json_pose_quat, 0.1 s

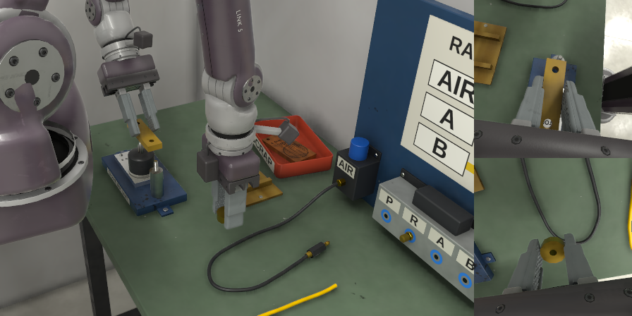R 347 -63 872, 0 1 -100, 2 -100 -1, 30. L 294 180 904, 5 -64 -76, -100 -8 0, 26. Base. Camera 44 -676 1424, 38 74 -55, 90 -44 3
{"right": {"position": [0.347, -0.063, 0.872], "rotation": [0.003, -1.000, -0.012, 0.000], "gripper": 0.030}, "left": {"position": [0.294, 0.180, 0.904], "rotation": [0.234, 0.691, -0.636, 0.252], "gripper": 0.026}, "base": [0.000, 0.000, 0.000]}

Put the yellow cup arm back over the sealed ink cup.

{"right": {"gripper": 0.000}, "left": {"position": [0.292, 0.168, 0.904], "rotation": [0.233, 0.691, -0.636, 0.252], "gripper": 0.000}}
